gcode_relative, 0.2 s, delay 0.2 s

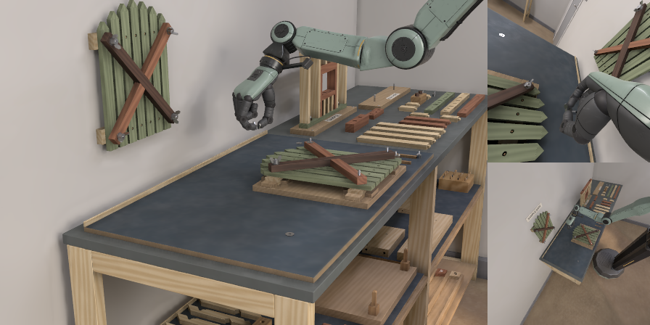R 713 55 135, 1 0 -100, 44 90 0, 2, tips 23 41 128, 25 70 130, 8 53 81, -14 50 72. Base. Camera -33 1626 580, 43 -86 -29, -90 -44 -2

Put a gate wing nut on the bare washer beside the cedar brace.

G91 G1 X-16.5 Y-22.9 Z-5.2 A0.1 B-0.1 C12.6 S0.0
